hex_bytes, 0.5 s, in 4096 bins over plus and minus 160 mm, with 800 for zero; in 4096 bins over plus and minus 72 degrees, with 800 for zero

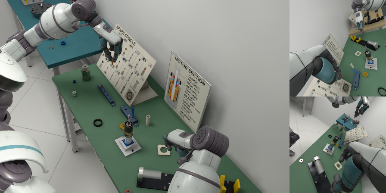R 177 924 612, 0 100 0, -50 0 87, 27, tips 24 25 133, 25 91 135, 9 54 93. L -96 794 1044, 8 100 -4, -95 9 28, 0, tips 21 -49 153, 25 -67 155, 9 -55 79. Base. Camera 1143, 5 70 71, 100 -7 0

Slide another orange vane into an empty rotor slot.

800800800800800800C46800800800800800800800800800C4A3A765A7FE85FB9DFFF800800800800800800800800800800800800
